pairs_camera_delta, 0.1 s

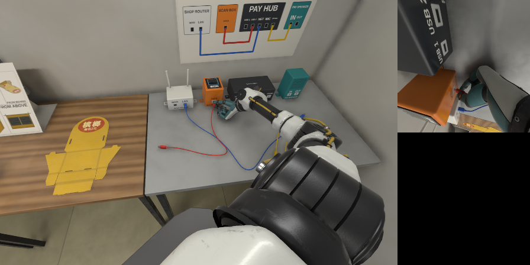R 85 -140 898, -86 -34 39, 8 65 75, 0, tips 16 36 124, 16 54 125, 7 45 63, -10 43 56, -22 41 51. Base. Head -43 52. Camera 662, 1 -61 -79

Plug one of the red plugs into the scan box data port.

position x=+1 y=-2 z=+1 rotation rx=-0.3 ry=-1.6 rz=-2.0 grip=+1 thumb thumb_x=+2 thumb_y=+12 thumb_z=-4 index index_x=+2 index_y=-12 index_z=-5 middle middle_x=+0 middle_y=+0 middle_z=+1 ring ring_x=+0 ring_y=+0 ring_z=+0 little little_x=+0 little_y=+0 little_z=+0 | base forward=+0 left=+0 turn_left=+0.0
